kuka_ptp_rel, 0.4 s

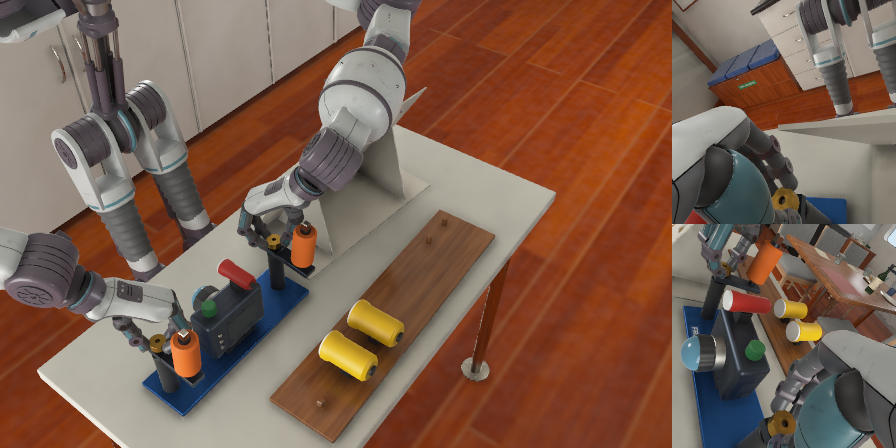R joints 94 84 -116 119 82 -27 -14, 478 -370 154, 0 0 -100, 70 72 0, 19, tips 20 38 153, 33 77 154, 9 77 153. L joints 78 25 -91 97 107 -75 -83, 480 -67 155, 0 0 -100, 86 51 0, 18, tips 22 -38 152, 34 -75 153, 8 -77 153. Torso joints 558. Base. Camera 1124 -718 1080, -43 57 -70, 80 60 0

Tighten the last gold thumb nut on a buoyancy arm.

R: PTP_REL {A1 0.00, A2 -0.18, A3 0.07, A4 -0.29, A5 1.60, A6 -0.18, A7 -2.10}
R: GRIP(17.9)
R: SET_thumb({thumb_x -3.8, thumb_y -17.2, thumb_z 4.9})
R: SET_index({index_x 0.9, index_y 7.3, index_z 2.0})
R: SET_middle({middle_x 0.0, middle_y 5.7, middle_z 1.7})
L: PTP_REL {A1 -0.10, A2 0.27, A3 0.08, A4 0.26, A5 -0.25, A6 0.59, A7 0.86}
L: GRIP(5.4)
L: SET_thumb({thumb_x -1.3, thumb_y 27.1, thumb_z 9.0})
L: SET_index({index_x 1.6, index_y -9.8, index_z 2.9})
L: SET_middle({middle_x 0.2, middle_y -11.8, middle_z 4.8})
